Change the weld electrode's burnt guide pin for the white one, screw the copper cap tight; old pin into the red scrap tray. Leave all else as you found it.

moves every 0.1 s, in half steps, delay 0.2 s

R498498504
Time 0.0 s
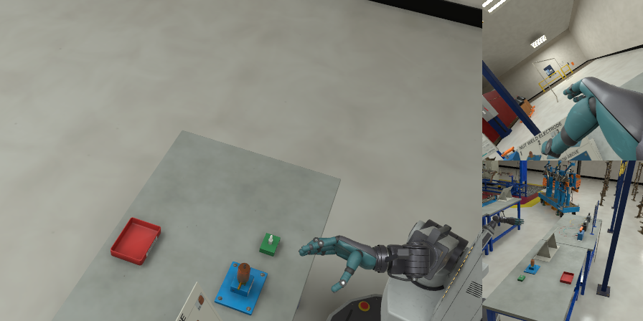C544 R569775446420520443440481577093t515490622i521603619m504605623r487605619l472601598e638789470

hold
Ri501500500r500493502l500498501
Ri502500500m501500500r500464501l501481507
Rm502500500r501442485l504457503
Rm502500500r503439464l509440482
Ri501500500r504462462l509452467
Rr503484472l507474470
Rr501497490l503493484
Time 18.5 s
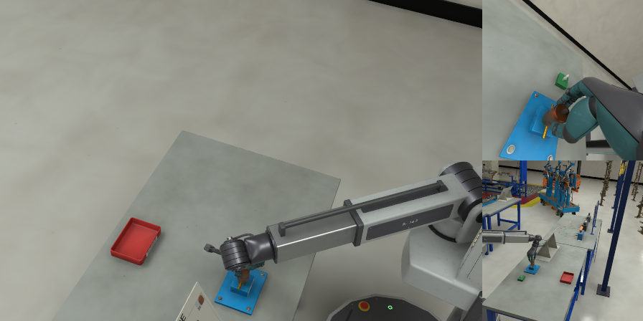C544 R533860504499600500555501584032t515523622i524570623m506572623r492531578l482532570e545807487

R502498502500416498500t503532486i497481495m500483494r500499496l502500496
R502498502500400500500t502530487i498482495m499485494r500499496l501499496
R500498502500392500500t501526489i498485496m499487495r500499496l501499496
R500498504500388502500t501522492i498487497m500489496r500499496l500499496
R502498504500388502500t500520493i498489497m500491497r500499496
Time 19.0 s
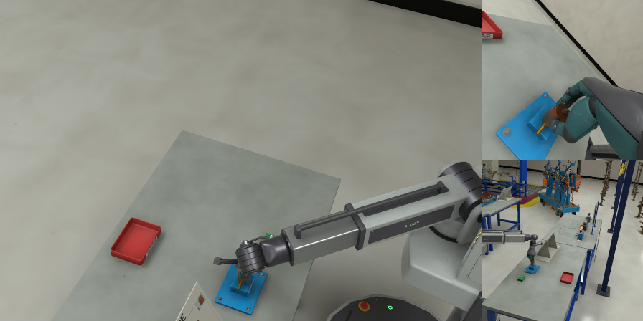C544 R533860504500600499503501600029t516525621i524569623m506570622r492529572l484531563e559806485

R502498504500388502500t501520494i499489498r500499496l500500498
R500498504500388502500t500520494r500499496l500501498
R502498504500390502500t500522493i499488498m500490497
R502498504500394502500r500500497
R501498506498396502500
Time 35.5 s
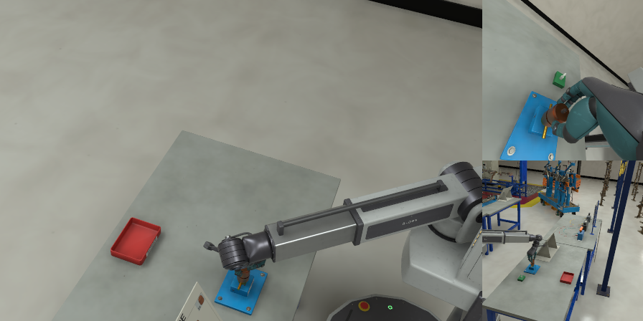C544 R533859503499600500555500583031t514525621i524570623m506570622r491531577l482532569e545806486

R500498504500400500500t505538481i498478494r500499496l501499496
R500498504500392500500t504535484i498480495m501484494r500499496l501499496
R498498502500388502500t503530487i498483496m500486495r500499496l500499496
R498498502500388502500t502525490i499486497m500489496r500499496
R498498502500388502500t501521493i499488498m501491498r500499496l500500498
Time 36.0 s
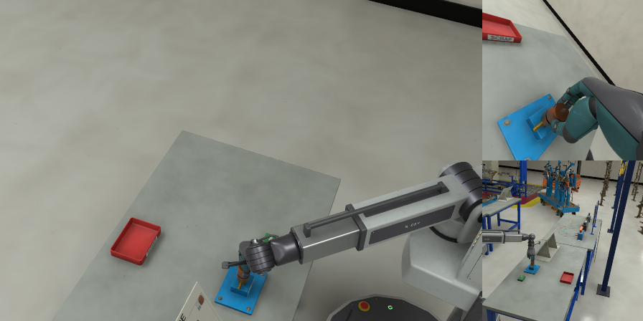C544 R533859504501600499482501598029t516525622i523570623m506569622r492530572l484530562e565805487

R498500502500390502500t501519494i499489498m501492498r500499496l500501498
R500500502500392502500t501518494i499490498m500493498r500500496
R500498502498394502500t502516495i499491498m500493498r500500496
R500498502498396502500t502518494i499490498m500492497
R498500502498398500500t503524492i499486497m500488496r500500497
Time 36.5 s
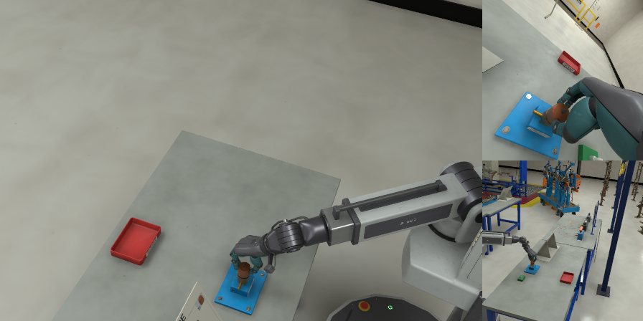C544 R533859504501600501406501535030t515525621i523571623m506570623r492529567l483530557e584805504

R498500502498398500500t504531488i498482496m500485494
R500498502496394500500t504533486i498481495m500484494
R500500502496390498500t504534485i498481495m500483494l501500500
R500500500498388498500t504533486m500484494
R500498500498388498500t504531487i498482496m500485495
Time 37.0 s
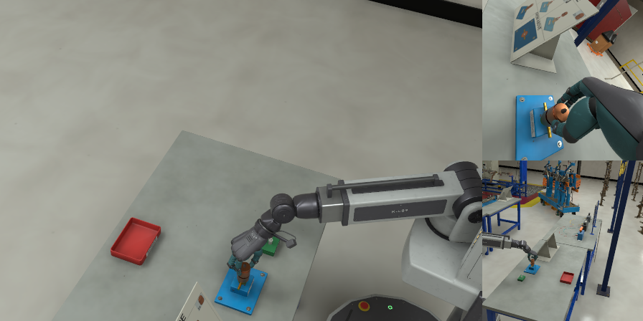C544 R533859504500600501418501443029t515525621i524570623m506570622r492529565l483531557e579805524

R502500500498390496500t504529488i497484496m500486495
R502500502500390496500t504527490i498486497m499488496
R502500502500388496500t503524492i498488498m499490497
R502500502500390496500t503522493i499489498m500491497
R502500502500396498500t503520494l500500501
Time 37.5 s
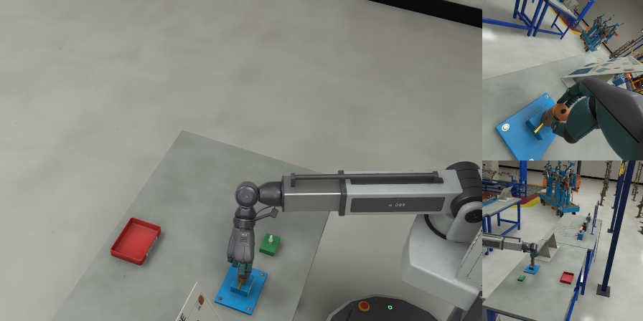C544 R533859504499600501507501400030t515525622i524570623m506569622r492529564l483531556e553805531

R502500502502412498500t501510498i499494499m500496499r500500499
R500500502502436496500t500501500i500500499m499500500r500500501l501500500
R500500502502460498500t500500499i500501500r500501500l501500500
Ri500501500m500501500r500500499
Rt500500499m500501500r500500499
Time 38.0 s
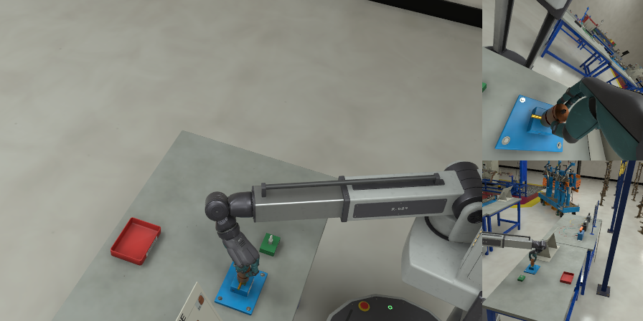C544 R533859504500600500580500440032t515523622i524570623m505570623r492529565l483531556e533806520

R500498502500500498500t500499500i500501500m500502500
Rt500496500i500504500m500505500r500500501l500500501
Rt500493500i500506500m501507500r500500505l499500505
Rt500495500m501505500r499501509l500499507
R500500504500508500500t500498500l499501509
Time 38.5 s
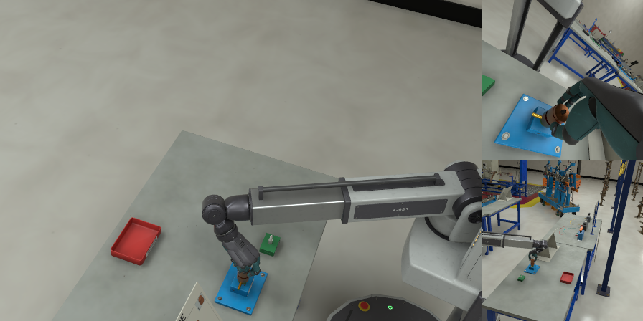C544 R533859504500600500584500446037t515521622i524573623m505573623r493529565l483531556e532806518

R500500504500524500500t500501500r499502507l500501507
R500500502500544500500r500501503l499502507
R500500502500568502500r500501503
R500500502498588502500r500501502
R500498502498600500500l500501502
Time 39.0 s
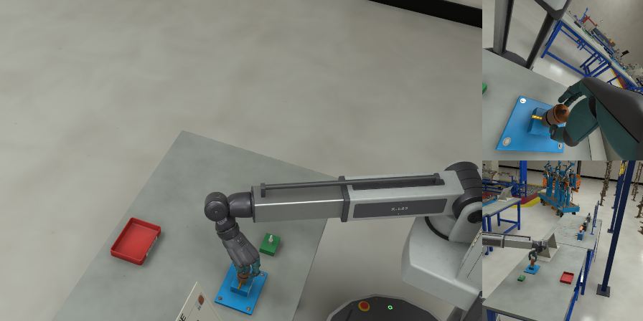C544 R533859504501600500574500432046t515517622i524578623m506578623r492530576l482531567e535806521

R500498504498606500500
R500498502498606502500
R500498502500606502500
R500500504500606502500
R500500504500606502500
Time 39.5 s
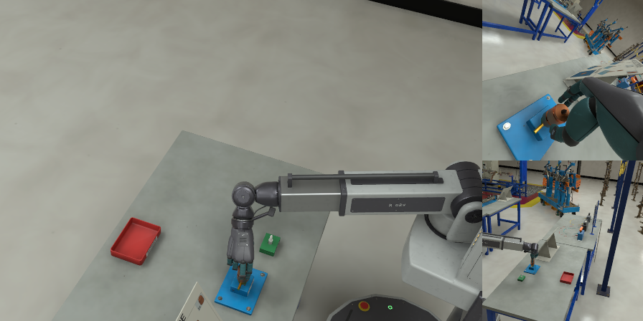C544 R533859504501600500492500400045t515517622i524578623m506578623r492532578l481532570e556806532

R502498502500606502500
R502498502500606504500
R500498502500604504500
R498498500500600502500
R498498500502600502500
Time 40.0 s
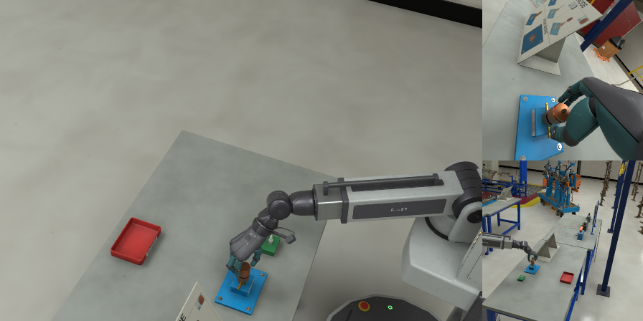C544 R533859504502600500412501452045t515517622i524578623m506578623r492532578l481532570e580805523

R498498500502602502500
R498498502502604502500
R498498502504606502500
R498498502504606500500
R498498502502606500500t500501500i500498500m500498500
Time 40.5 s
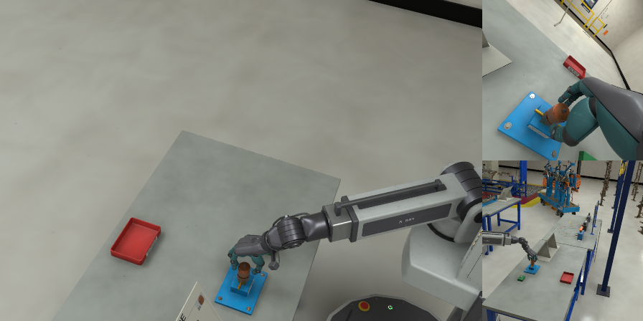C544 R533859504501600498410502543045t515517622i524578623m506578623r492532578l481532570e583805503

R496498502502606500500t500505500i500495500m500495500
R498500502502606498500t500508500
R498500502502602496500t500509500i500495500m500495500
R498498502502592496500t500503500i500495500m500495500
R498498502502572498500t500499500i500499500m501500500
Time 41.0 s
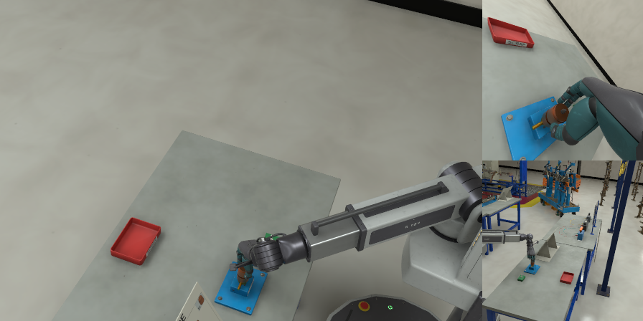C544 R533859504499600499487501599037t515521622i524574623m506574623r492532578l481532570e565805486

R498498504500544498500t503518494i499491498m500491497r500499498l501500498
R498498502500506498500t505536485i498482496m499482493r500499496l502499496
R500498502500470498500t506539482i498481495m499480492
R500498502500436498500t505531487i498485497m499484494r500499496l502499496
R500498504500414500500t504531487i498484496m500483494r500499496l501499496
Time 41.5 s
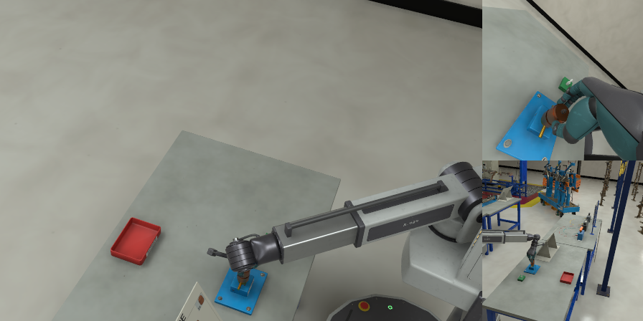C544 R533859504500600500537500593030t514525621i524570623m506570622r492531577l482532568e550806485

R500498504500402502500t504532487i497483496r500499496l501499496
R500498504500398502500r500499496l501499496
R498500502500396500500t503531487i498484496m499484494r500499496l501500496
R498500502500394500500t502527490i499486497m499486495r500499496
R500498502500394502500t501523492i499488498m499488496r500499496l500500498
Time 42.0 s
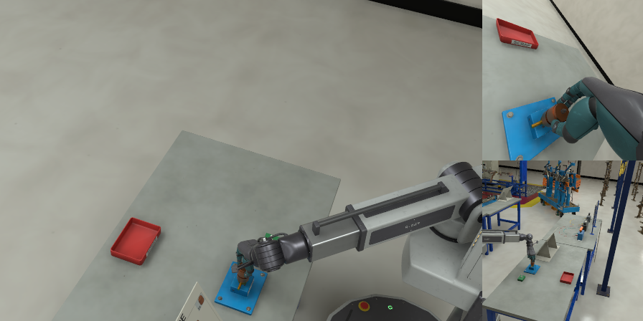C544 R533859504500600500462501592030t516525622i523570623m507570623r492529571l483530562e570805489

R500500502498396502500t501521493i498490498m500489496r500499496l500500498
R500500502498398502500t501520494i498490498r500500496
R500500504498400502500t501517495i499491498m500490497l500501499
R500500504498400500500t502519494i499490498
R498500504498400500500t502522492i499488497m500487495r500501497
